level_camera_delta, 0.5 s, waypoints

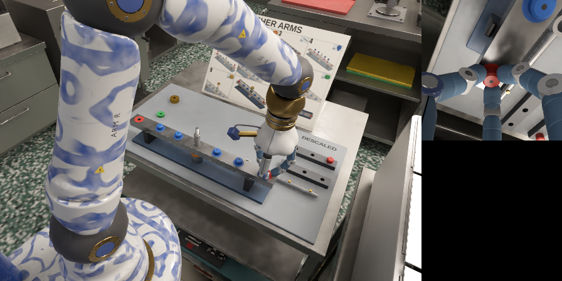R 148 504 436, 1 100 0, 52 0 86, 12, tips 0 -14 146, 12 7 146, -11 7 146. Base. Camera 598, 2 68 73, 100 -3 0

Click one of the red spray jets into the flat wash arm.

R500502502500500500503t500497500i502501500m499501500 B500500499
